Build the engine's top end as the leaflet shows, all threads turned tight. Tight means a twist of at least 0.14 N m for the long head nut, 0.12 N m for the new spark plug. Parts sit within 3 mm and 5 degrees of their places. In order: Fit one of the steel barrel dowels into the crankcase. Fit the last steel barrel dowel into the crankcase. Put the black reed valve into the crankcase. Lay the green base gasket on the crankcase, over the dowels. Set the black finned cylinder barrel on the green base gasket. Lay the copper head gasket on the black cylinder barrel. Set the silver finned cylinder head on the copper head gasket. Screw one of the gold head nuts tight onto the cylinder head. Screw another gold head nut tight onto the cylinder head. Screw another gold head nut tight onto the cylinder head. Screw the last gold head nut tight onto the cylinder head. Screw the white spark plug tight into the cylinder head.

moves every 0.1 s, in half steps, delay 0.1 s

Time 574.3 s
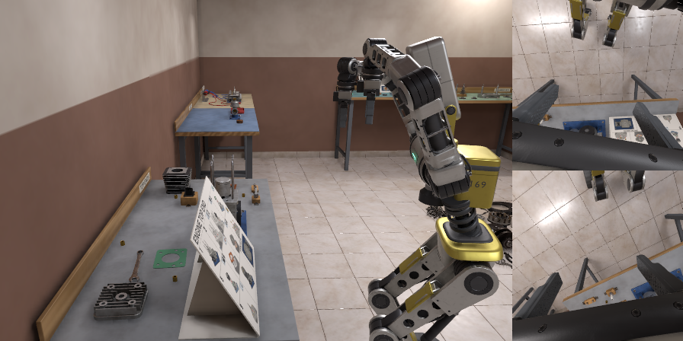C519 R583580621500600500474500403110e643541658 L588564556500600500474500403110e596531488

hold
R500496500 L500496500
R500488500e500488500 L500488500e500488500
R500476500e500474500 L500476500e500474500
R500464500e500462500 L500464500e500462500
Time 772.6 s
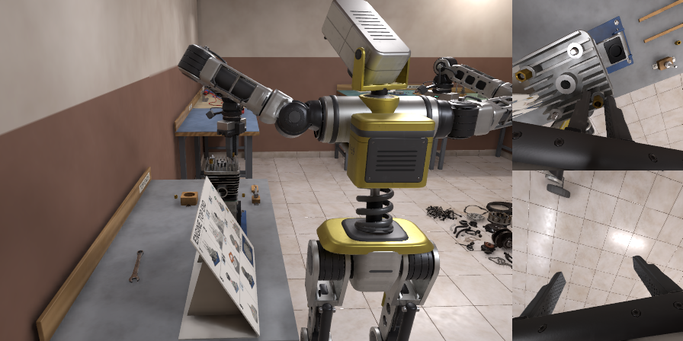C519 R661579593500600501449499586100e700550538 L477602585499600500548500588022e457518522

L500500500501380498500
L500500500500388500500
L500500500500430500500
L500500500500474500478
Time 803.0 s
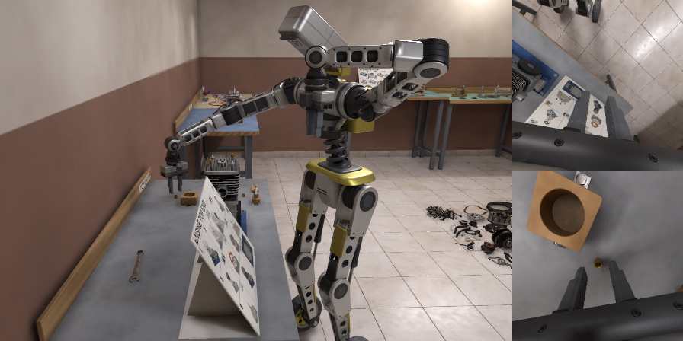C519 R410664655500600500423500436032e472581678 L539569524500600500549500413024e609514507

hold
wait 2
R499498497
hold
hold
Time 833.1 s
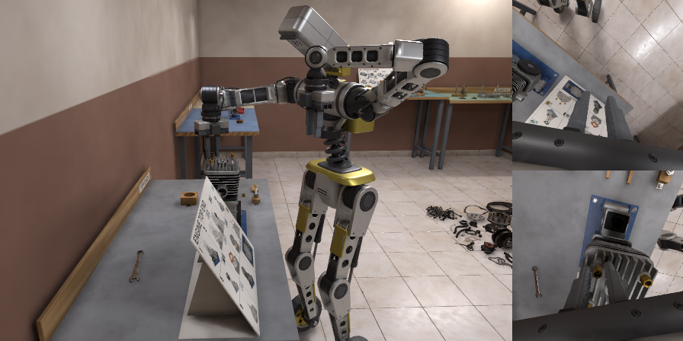C519 R459602585500600500584500554022e467562655 L539569524500600500549500413024e609514507

R500500500500380500500
R500500500500380500500
R500500500500380500500
R500500500500380500500
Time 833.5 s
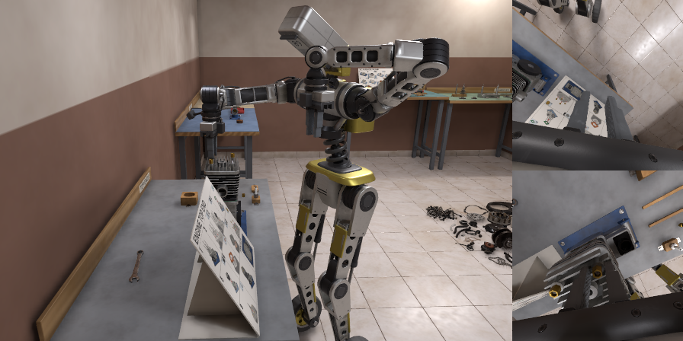C519 R459602585500600500512500599022e466560655 L539569524500600500549500413024e609514507

R500500500500382500500
R500500500500382500500
R500500500500380500500
R500500500500380500500
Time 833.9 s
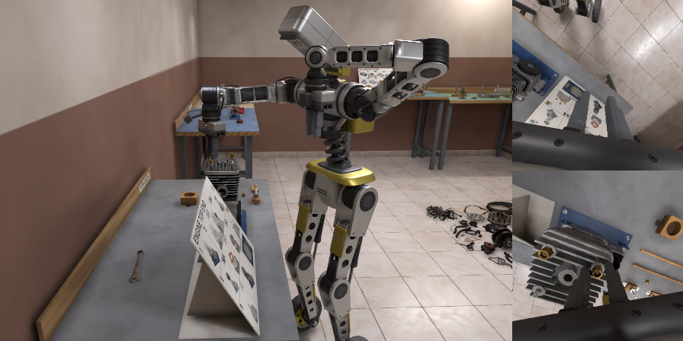C519 R459602585500600500432500573022e466559655 L539569524500600500549500413024e609514507

R500500500501380498500
R500500500501380498500
R500500500498382499500
R500500500498382499500
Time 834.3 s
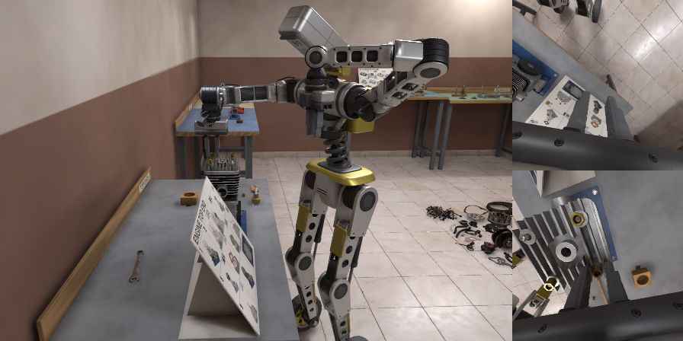C519 R459602585500600501400500494022e466558655 L539569524500600500549500413024e609514507

R500500500500380500500
R500500500500380500500
R500500500500380500500
R500500500500380500500
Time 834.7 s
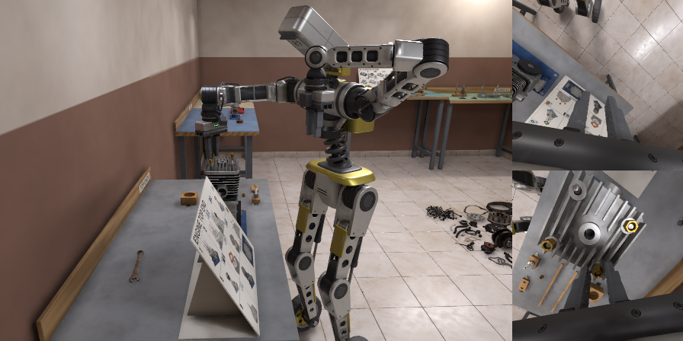C519 R459602585500600500440500420022e466557656 L539569524500600500549500413024e609514507

R500500500500382500500
R500500500500382500500
R500500500500380500500
R500500500501388498500
